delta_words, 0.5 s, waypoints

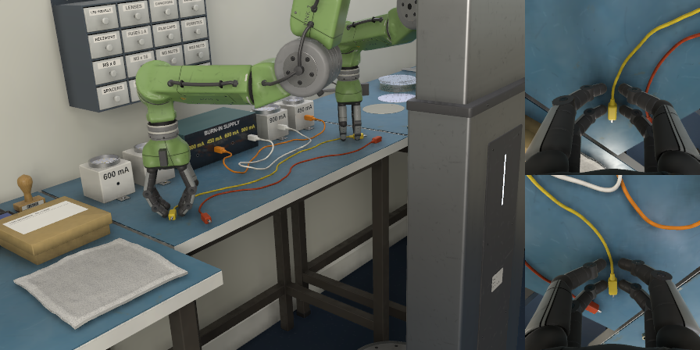R 202 473 1600, 1 100 0, 6 0 100, 16, tips 19 -16 146, 18 16 147, -18 16 147, -18 -16 147. L -216 473 1163, 0 100 0, 100 0 3, 16, tips 19 16 146, 18 -16 146, -18 -16 147, -18 19 147. Base. Camera 1248, -2 34 94, 100 7 0

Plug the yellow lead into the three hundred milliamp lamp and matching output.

R down 1 tipaway 0 close 16t500508500i500491500m500496499r500503499 L down 2 tipaway 0 close 15t500492500i500509500m500510500r500493499 B500500500
